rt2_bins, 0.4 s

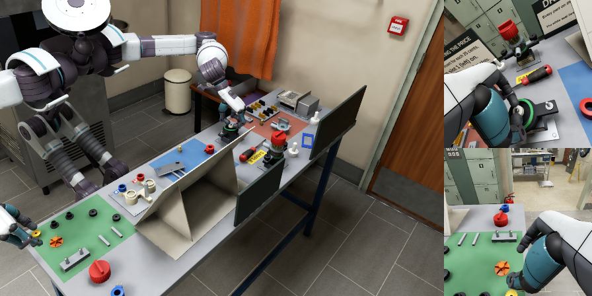R 525 -619 66, 26 47 -84, 88 -47 0, 28, tips 21 25 153, 22 91 155, 8 54 93. L 759 194 74, 1 0 -100, -100 -3 -1, 6, tips 23 -39 132, 27 -74 135, 9 -56 79. Base. Camera 1272 -976 915, -34 72 -60, 88 47 6

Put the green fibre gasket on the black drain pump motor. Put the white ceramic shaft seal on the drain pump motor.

0 128 128 128 128 128 128 195 128 128 128 128 128 128 128 128 128 128 128 126 128 128 128 255 128 128 128 128 128 128 128 128 128 128 128 128
